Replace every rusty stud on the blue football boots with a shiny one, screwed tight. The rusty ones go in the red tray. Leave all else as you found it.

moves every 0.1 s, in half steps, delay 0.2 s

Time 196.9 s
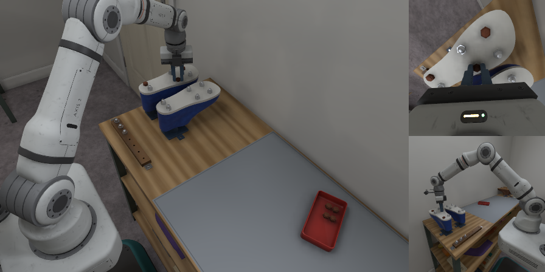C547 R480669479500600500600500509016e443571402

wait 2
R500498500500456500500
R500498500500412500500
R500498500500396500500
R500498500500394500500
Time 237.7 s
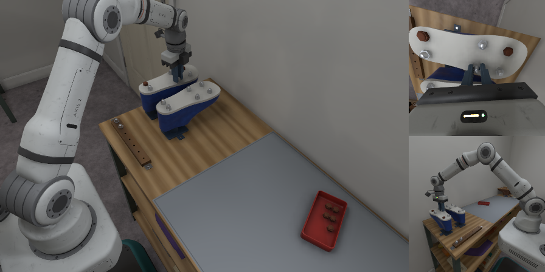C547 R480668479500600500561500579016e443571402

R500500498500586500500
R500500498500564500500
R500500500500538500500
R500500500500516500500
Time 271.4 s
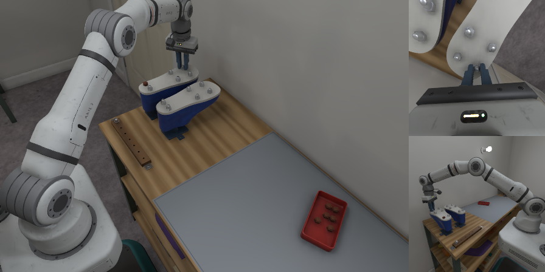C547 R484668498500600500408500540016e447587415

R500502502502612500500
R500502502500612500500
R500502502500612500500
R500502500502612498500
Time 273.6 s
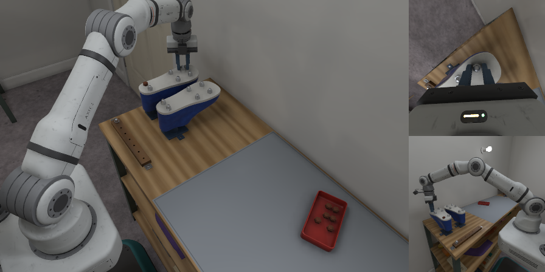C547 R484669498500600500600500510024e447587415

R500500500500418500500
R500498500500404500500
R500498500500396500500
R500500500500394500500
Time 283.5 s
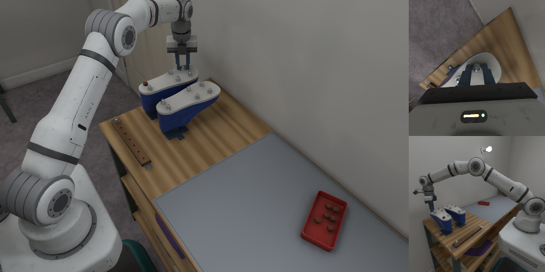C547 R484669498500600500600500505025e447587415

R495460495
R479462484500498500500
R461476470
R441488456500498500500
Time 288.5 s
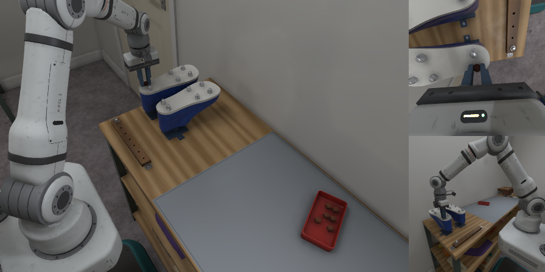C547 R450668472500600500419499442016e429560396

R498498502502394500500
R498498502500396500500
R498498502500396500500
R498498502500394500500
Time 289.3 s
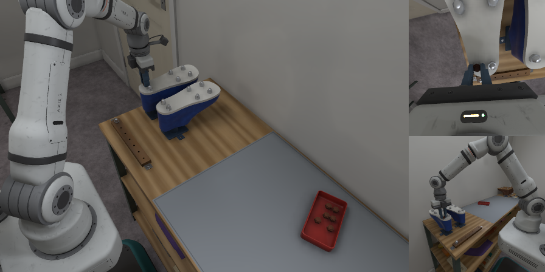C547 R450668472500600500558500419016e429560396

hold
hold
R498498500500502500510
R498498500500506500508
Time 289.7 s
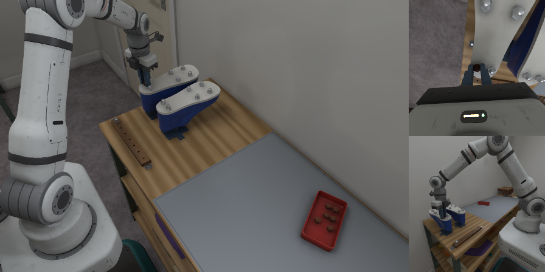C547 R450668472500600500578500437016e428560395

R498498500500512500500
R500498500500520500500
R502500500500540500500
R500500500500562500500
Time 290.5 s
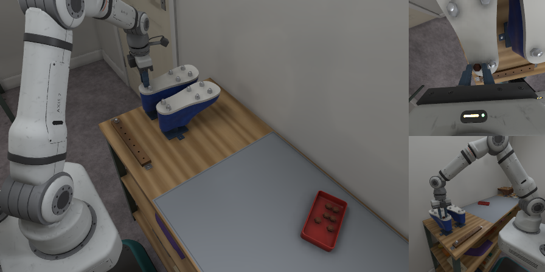C547 R450668472500600500532500405024e428560395

R500500500500606500500
R500500500500606500500
R498500498500604500500
R500500500500604500500
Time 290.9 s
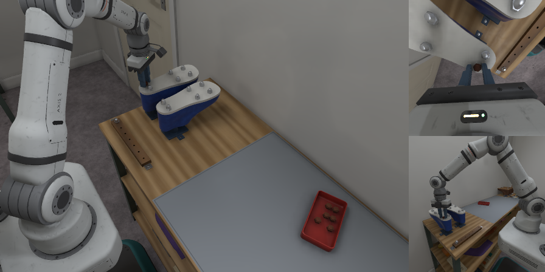C547 R450668473500600500455500411024e429560395

R500500500500606500500
R500500500500606500500
R500500500500604500500
R500500500500604500500
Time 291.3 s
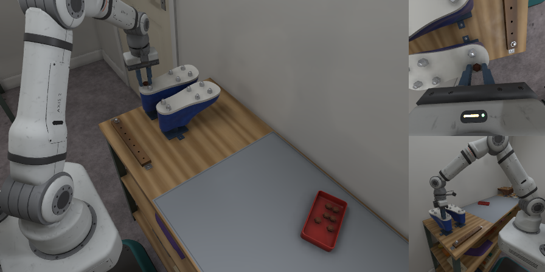C547 R450668472500600500409500459024e428560395

R500500500500606500500
R500500500502606500500
R500498500502604500500
R500498498500604500500
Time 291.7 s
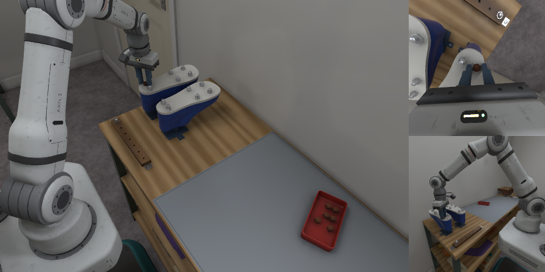C547 R450668473500600500411500545024e428560396

R500500500500606500500
R500500500500604500500
R500500500500590500500
R500500500500572500476
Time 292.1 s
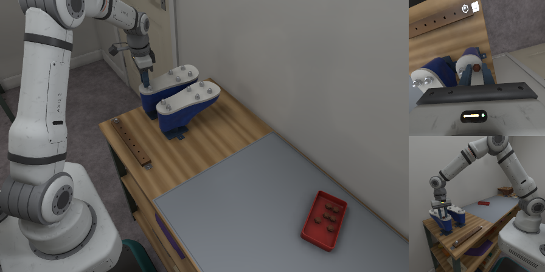C547 R450668472500600500460500591024e429560395

R500500500500546500500
R500498500502520500500
R500498502502496500500
R500498502500474500500
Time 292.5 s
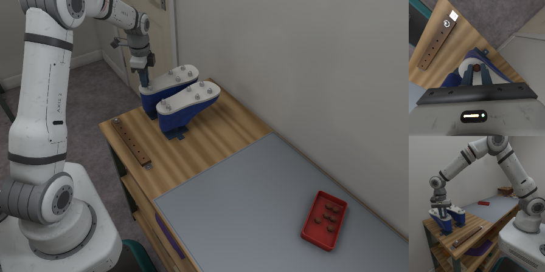C547 R450668472500600500514500599016e429560396

R500498502500438500500
R500498502500406500500
R500498502502392500500
R500498502502390500500
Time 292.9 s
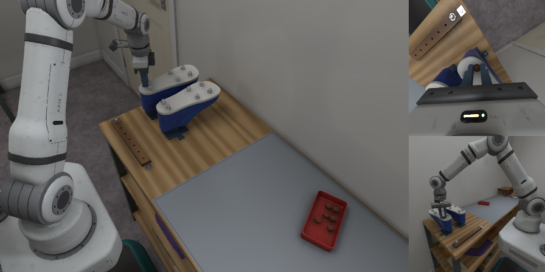C547 R450668472500600500483500599016e429560396

R500498502500390500500
R500498502500390500500
R500498502500390500500
R500498502500388500500
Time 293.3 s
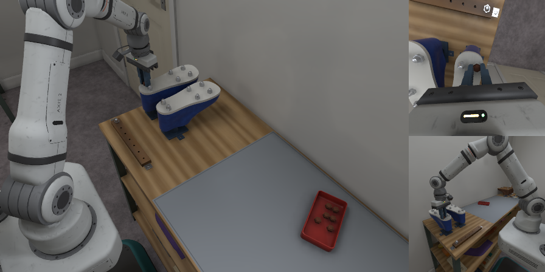C547 R450668472500600500417500555016e429560396

R500498502500388500500
R500498502500390500500
R500498502500390500500
R500496502500390500500
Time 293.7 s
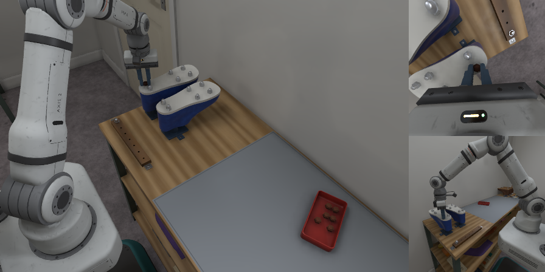C547 R450668472500600500403500477016e429560395

R500496502500390500500
R500496502500390500500
R500496502500388500500
R500496502500388500500
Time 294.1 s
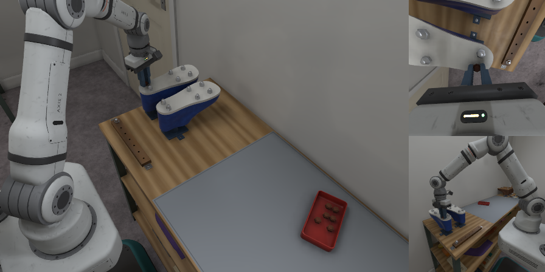C547 R450668472500600500450500414016e429560395

R500496502500390500500
R500496502500390500500
R500496502500390500500
R500496502500396500500
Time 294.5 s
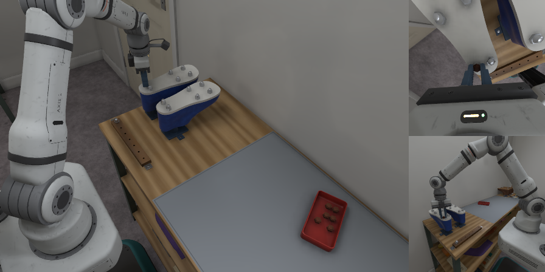C547 R450668472500600500529500404016e429560396

R500496502502434500500
R500496502502476500500
hold
hold
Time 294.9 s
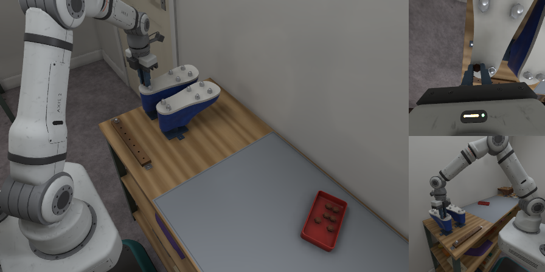C547 R450668472500600500577500437016e429560395

R500496502500500500510
R500496502500504500508
R500496500500510500500
R498500498500520500500
R500502500500540500500
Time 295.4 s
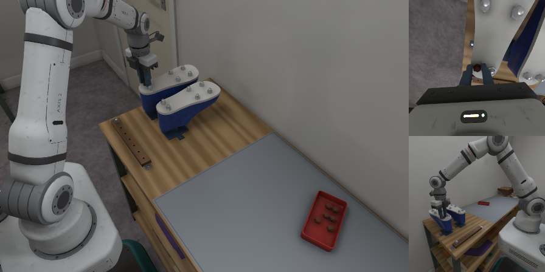C547 R450668473500600500577500436024e429560395

R500500500500562500500
R500500500500584500500
R500500498500602500500
R500500500500610500500
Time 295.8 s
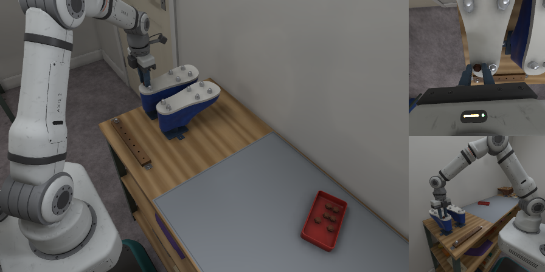C547 R450668473500600500555500416024e429560395

R500500500500610498500
R500500500500610498500
R498500500500612500500
R500500500500612500500
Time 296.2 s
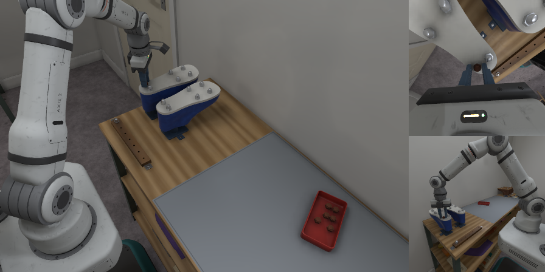C547 R450668472500600500480500402024e428560395

R500500500500610500500
R500500500500610500500
R500500500502612500500
R500500500502612500500
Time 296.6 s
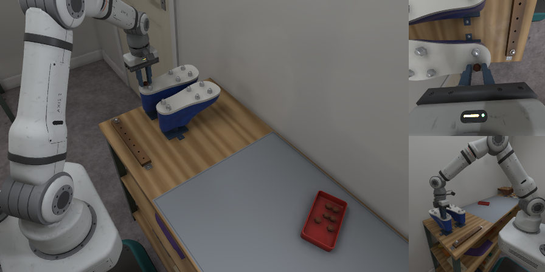C547 R450668472500600500420500441024e428560396

R500498498500608500500
R500498498500594500500
R500500500500574500476
R500500500500546500500
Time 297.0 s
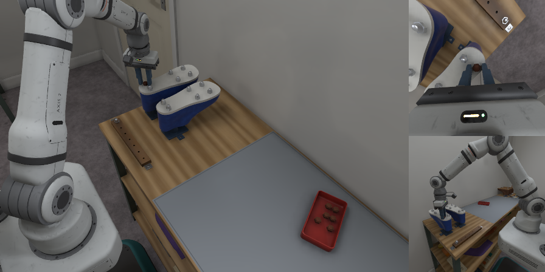C547 R450668472500600500402500519024e429560395

R500500500500520500500
R500498500500496500500
R498498500500474500500
R498498500500442500500
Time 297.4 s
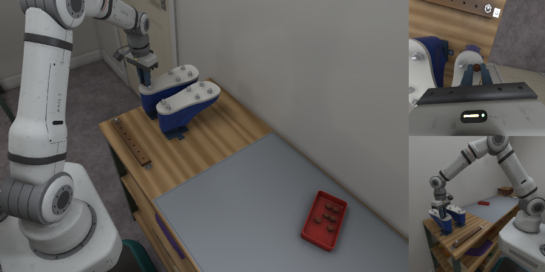C547 R450668472500600500421500561018e429560395

R498498500500414500500
R498496500500400500500
R498496500500398500500
R500496500500398500500
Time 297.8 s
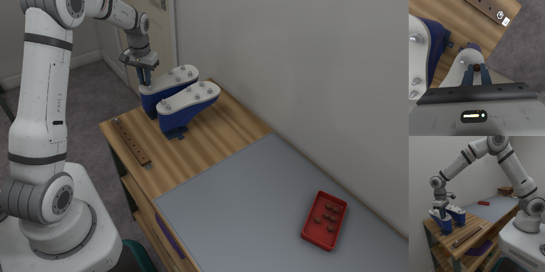C547 R450668472500600500404500527016e428560395

R500496500498400500500
R500494500498400500500
R500494500500398500500
R500494500500398500500
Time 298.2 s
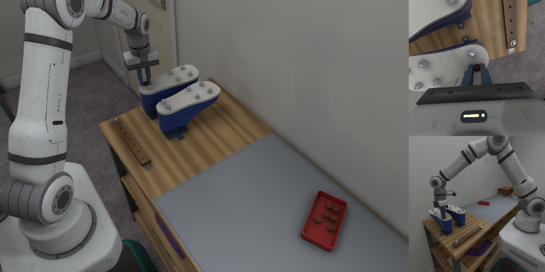C547 R450668472500600500412500453016e428560395

R500494500500398500500
R500494500500398500500
R500492500500400500500
R500492500500400500500
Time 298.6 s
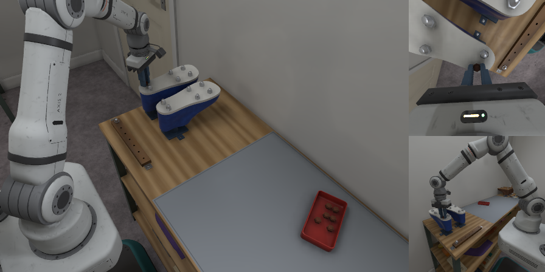C547 R450668472500600500468500405016e428560395

R500492500500398500500
R500492502500398500500
R500492502500406500500
R500492502500440500500
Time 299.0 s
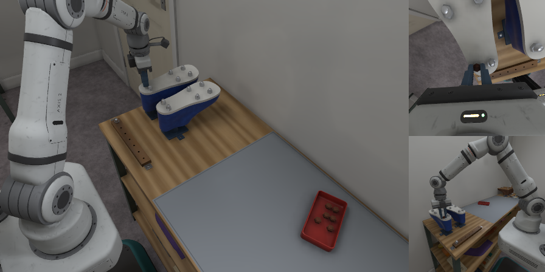C547 R450668472500600500542500409016e428560395

R500498500500478500500
R500502498
hold
hold
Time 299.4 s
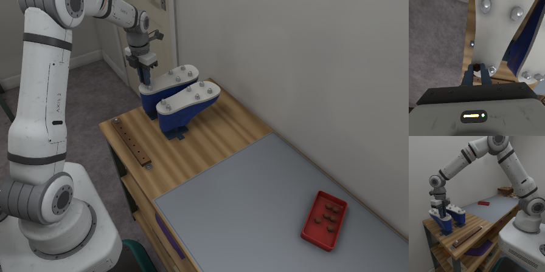C547 R450667473500600500578500437016e428560395

hold
R500476498
R505454493500502500500
R523458478500508500500
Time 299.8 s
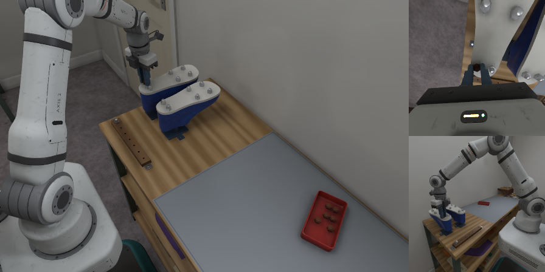C547 R450667472500600500578500437016e428560395

R541476459500514500500
R560492440500518500500
R573496429500520500500
R580498424500522500500
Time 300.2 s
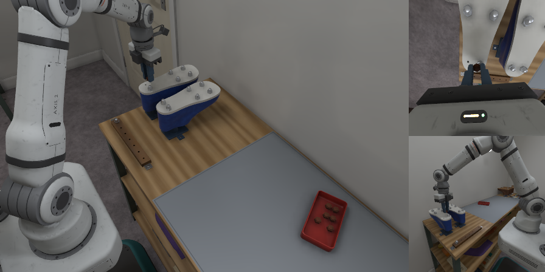C547 R456659466500600500573500432016e429556389

R580500422498522500500
R580500422498522500500
R580500422498522500500
R580502424500522498500
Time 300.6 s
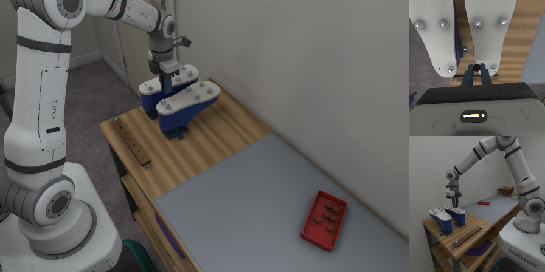C547 R473659450499600500561501421016e435552380

R578504421500522498500
R578506423498522500500
R580510424498522500500
R580514424500522500500
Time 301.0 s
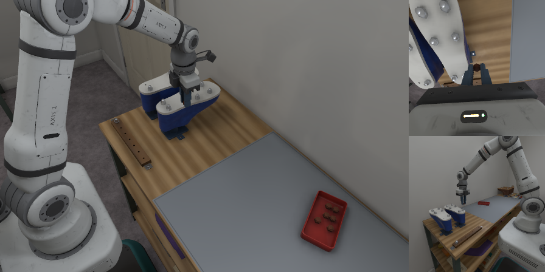C547 R491660433500600501547501412016e440550372

R580516424500522498500
R578520425498522498500
R578522425498522500500
R580522426500522500500
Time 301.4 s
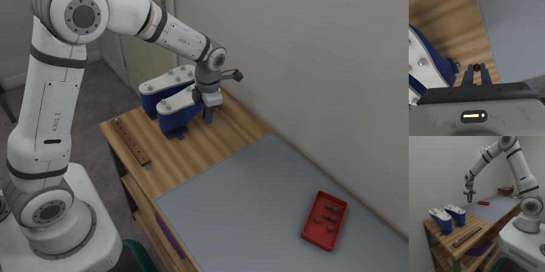C547 R506663418500600501533501406016e448551367

R580520424500522500500
R578522423498522498500
R578522425498522498500
R578520425500522500500
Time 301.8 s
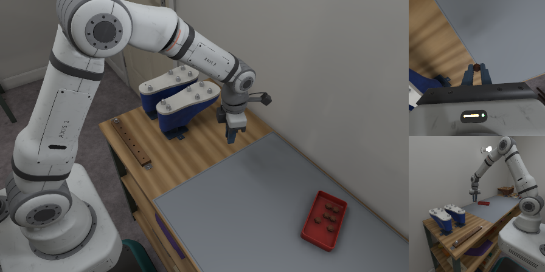C547 R526668400499600501515501401016e458554363

R578520425500522500500
R580522424498522500500
R578522425498522498500
R578522425500522498500
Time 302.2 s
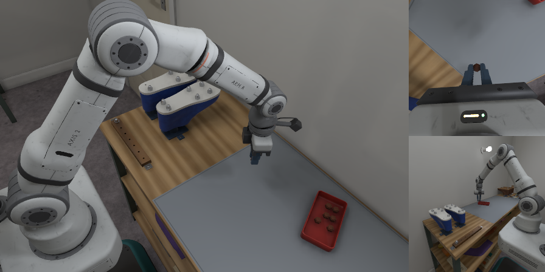C547 R543673384499600501498501400016e469559358

R578520423500522500500
R580520424498522500500
R580520426498522500500
R578520425500522498500
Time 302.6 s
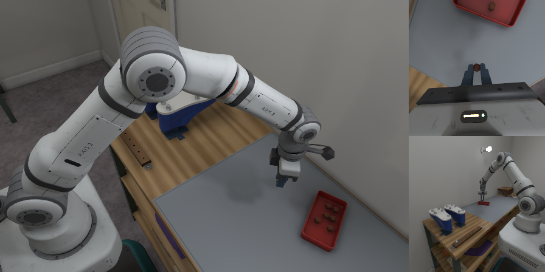C547 R560678367499600500482500402016e481568352

R578522425500522498500
R575522427500520498500
R567522436498520500500
R548528452498514500500
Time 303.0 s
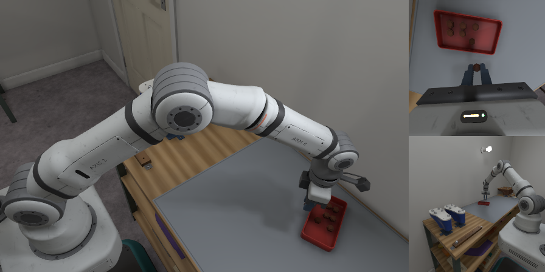C547 R577682351500600500466500406016e493579345

R530532473500508498500
R512520488
hold
hold
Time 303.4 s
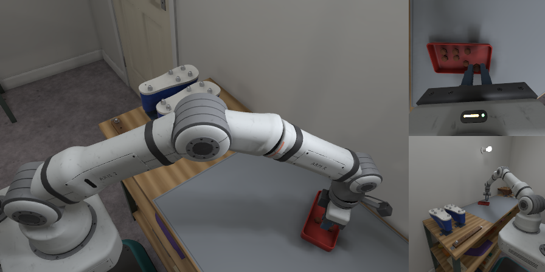C547 R586688342500600500458500409016e500591340

hold
hold
R500518500
R498536500
R498546500
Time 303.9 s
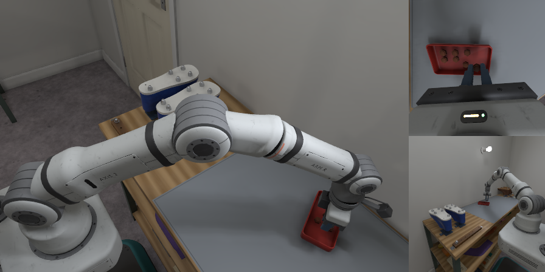C547 R586689342500600500457500410016e501591339

R500544500
R500534500
R500526500
R500514500
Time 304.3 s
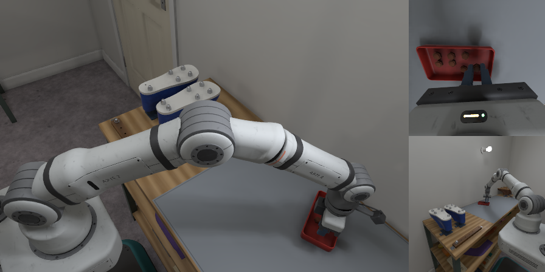C547 R586697342500600500457500410016e503596339

R500508500500500500510
R500502500500500500508
hold
hold
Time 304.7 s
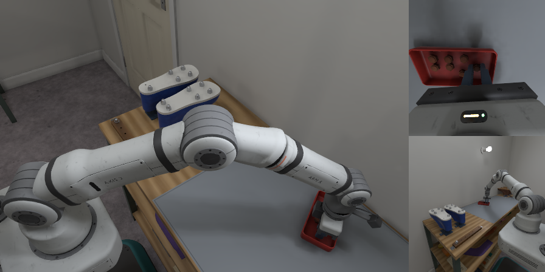C547 R586701342500600500457500410016e504598340

hold
hold
R498474502
R493450505
R477448516500500500503
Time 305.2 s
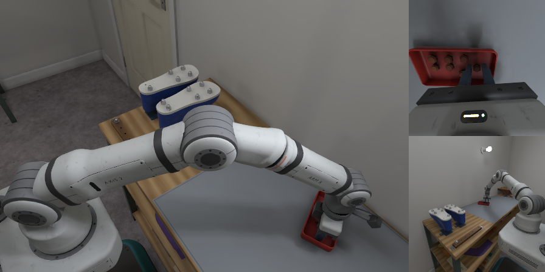C547 R586701342500600500457500410024e504598339

R456462528
R434470544
R418472553
R411474558
